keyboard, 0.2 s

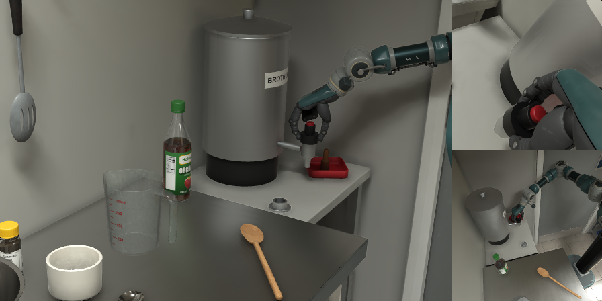R 238 626 1836, -1 100 1, -97 -1 26, 39, tips 15 19 124, 24 73 125, 7 73 126, -10 43 56, -22 42 51. Base. Camera 776, 1 35 94, 100 -3 0

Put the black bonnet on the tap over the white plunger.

> f1 e5 x15 thumb 0 -1 0
